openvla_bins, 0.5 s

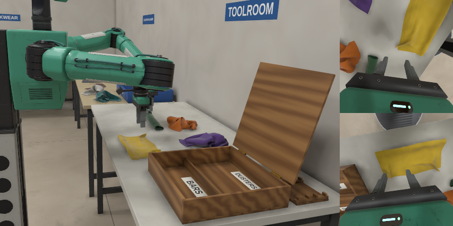R -127 42 1428, -2 97 25, -34 -24 91, 55. L -123 -19 1650, -4 97 24, -89 7 -45, 49. Base. Camera 1378, 4 -97 -24

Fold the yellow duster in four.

97 155 152 133 129 110 138 136 142 115 131 68 121 127 128 128 128
